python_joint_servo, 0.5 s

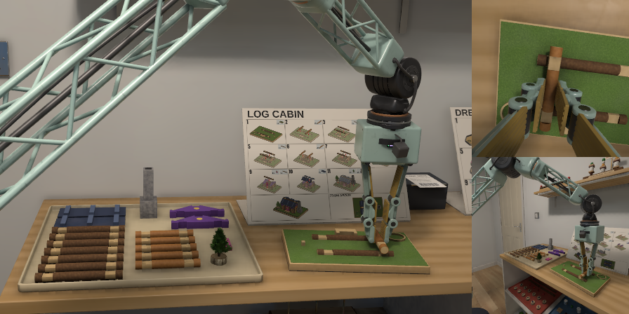R joints 60 49 75 0 56 -50, 503 -811 877, 1 -1 -100, 17 99 0, 17. Torso joints 18. Base. Camera -664 -278 1355, 95 -17 -25, -17 -98 3
arm.servo_j([1.045, 0.856, 1.304, 0.005, 0.974, -0.879])
arm.gripper.move(0.017)
torso.move(0.018)
base.move(0.000, 0.000, 0.000)

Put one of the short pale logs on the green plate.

arm.servo_j([1.046, 0.868, 1.303, 0.006, 0.962, -0.889])
arm.gripper.move(0.011)
